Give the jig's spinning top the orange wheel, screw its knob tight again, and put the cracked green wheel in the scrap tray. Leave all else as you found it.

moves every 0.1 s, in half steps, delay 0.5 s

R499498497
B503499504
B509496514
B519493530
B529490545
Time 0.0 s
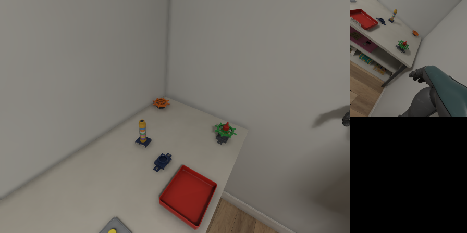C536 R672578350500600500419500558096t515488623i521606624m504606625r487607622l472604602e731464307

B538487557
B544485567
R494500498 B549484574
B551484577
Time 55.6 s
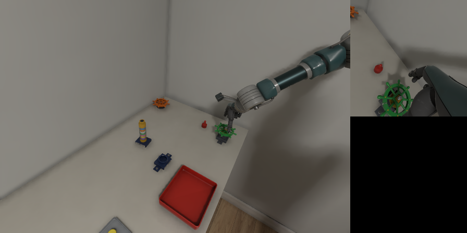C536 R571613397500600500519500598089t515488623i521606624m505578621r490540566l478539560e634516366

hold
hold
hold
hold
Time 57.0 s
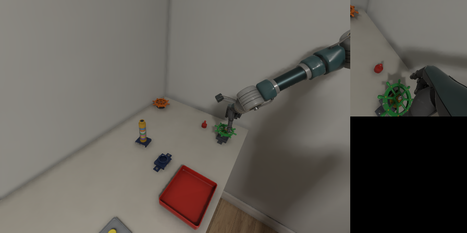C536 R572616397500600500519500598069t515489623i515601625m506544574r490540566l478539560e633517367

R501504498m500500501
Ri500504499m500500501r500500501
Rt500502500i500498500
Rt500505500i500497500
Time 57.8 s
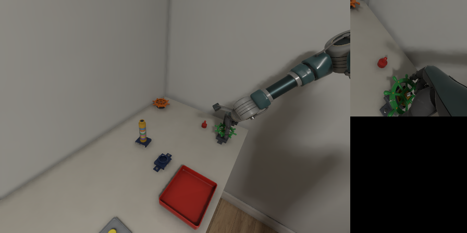C536 R571625397500600500519500598063t515493624i515599626m506544574r490540566l479539560e629521369

Rt500505500
Rt500501500i500501500
Rt500506500i500495501m500500499r500500499l500500499
Rt500511501i500489503m500500497r500500497l500500498
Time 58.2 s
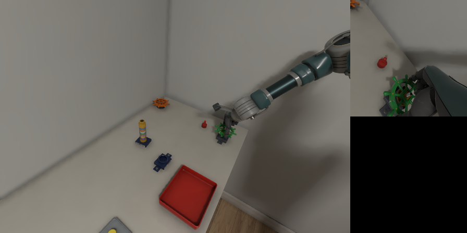C536 R571624397500600500519500598057t515499624i515599626m506544574r490540566l479539560e629521369

Rt500515501i500486503l501500497
Ri500488502m500500497r500500497
Rt500516500i500487502m500500497r500500497l501501497
Rm500500497r500500497
Rm500500497r500500497l500500498
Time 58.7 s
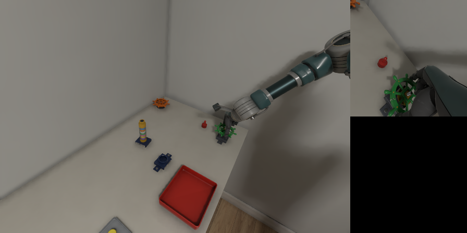C536 R571624397500600500519500598053t515503625i515598626m506544572r490540564l479539558e629521369

Rm500500497r500500497l500500498
hold
Rm500500497r500501498l500501498
R501494498
R501490498m500500497r500501498l500501498
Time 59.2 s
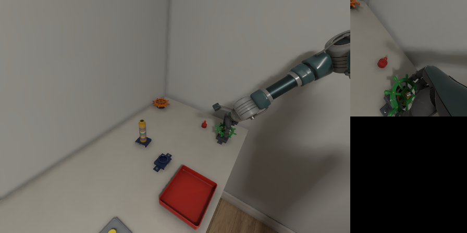C536 R571624397500600500519500598052t515503625i515597626m506544569r490540561l479540555e629521369

R501484498
R501480498
R501476498m500501499r499502499l500501499
R501476498
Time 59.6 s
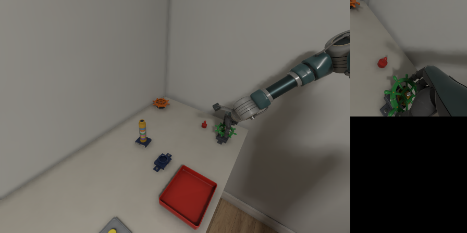C536 R571624397500600500519500598052t515503625i515597626m506544565r490541558l479540552e629521369

R501474498
R501474498
R501482496
hold
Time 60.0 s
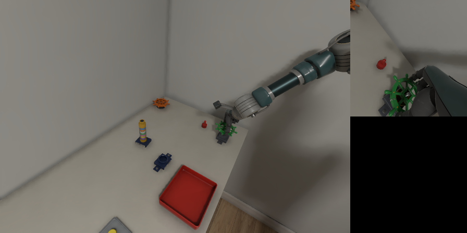C536 R571621397500600500519500598052t515504625i515597626m506544563r490541556l478541551e630519368

R499498497
hold
hold
hold
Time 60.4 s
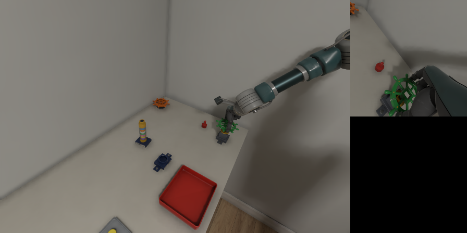C536 R572616397500600500519500598052t515504625i515597626m506545562r490543556l478542551e633517367

R494490487500498500500
R484484475500496500500e502508501
R472484455500494500500
R460494436500490500500
R449498419500484500500
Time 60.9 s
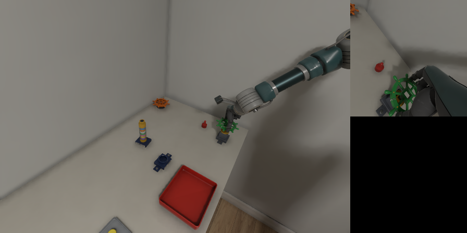C536 R571616397500600500519500598052t515504625i515597626m506545562r490543556l478542551e632517367

R440500409500480500500
R436502402500478500500
R435502399500476500500
R435502399500474500500
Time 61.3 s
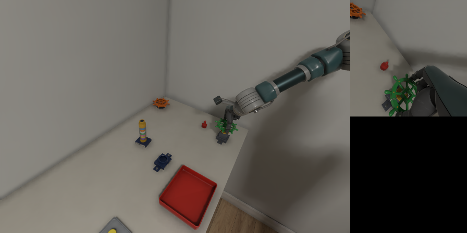C536 R566614389500600500515500599052t515504625i515597626m506545562r490543556l478542551e631519368

R436502402500474500500
R437502400500474500500
R435500399500472500500
R435500399500472500500
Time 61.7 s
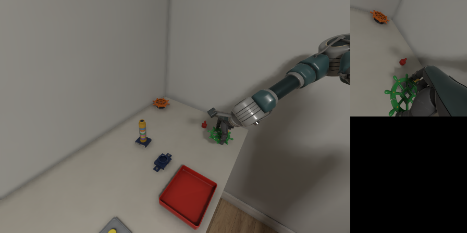C536 R552614367500600500497500600052t515504625i515597626m506545562r490543556l478542551e622527371

R437502400500474500500e415560487
R438502402499476502500
R440502405499478502500
R447512414500480500500
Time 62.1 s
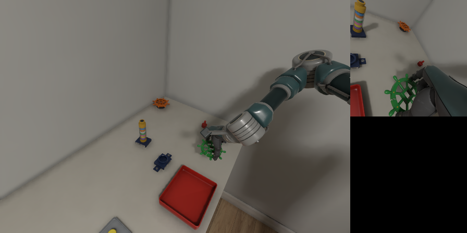C536 R540614350500600500481500598052t515504625i515597626m506545562r490543556l478542551e607540372

R456524428500484500500
R471540453500488500500
R485548473499492502500
R496544488499494502500
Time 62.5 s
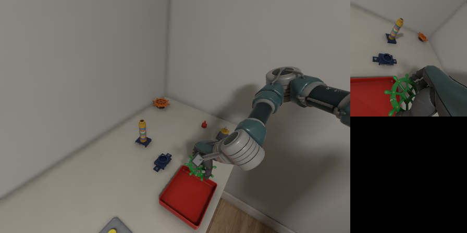C536 R527615330500600500464500593052t515504625i515597626m506545562r490543556l478542551e589553368

R502534494
R503518499500498500500
R501506498
hold
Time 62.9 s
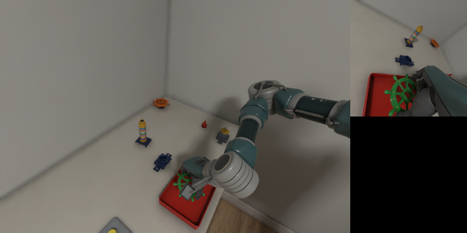C536 R519622319500600500455500589052t515504625i515597626m506545562r490543556l478542551e579561363

hold
hold
hold
R503498499
